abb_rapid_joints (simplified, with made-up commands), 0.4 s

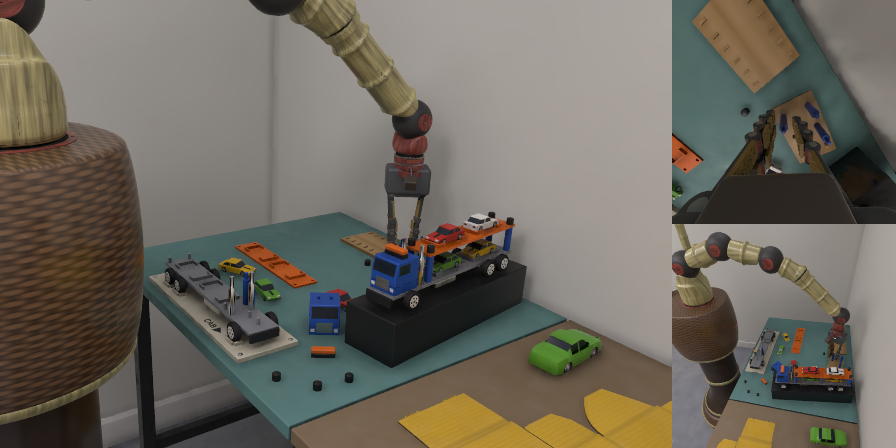R joints 12 68 23 41 0 46 -55, 783 -161 54, 1 0 -100, 67 -74 0, 27. Torso joints 399. Base. Camera -354 -944 573, 72 62 -33, 66 -75 4
MoveAbsJ [12.2,67.9,23.5,41.4,0.1,46.5,-54.5], v10, fine, tool0;
g_MoveTo 27.5;
Set_torso [399.2];
Set_base [0.0,0.0,0.0];

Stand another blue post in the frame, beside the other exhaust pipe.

MoveAbsJ [12.2,68.0,23.4,41.3,0.1,46.5,-54.5], v10, fine, tool0;
g_MoveTo 0.5;
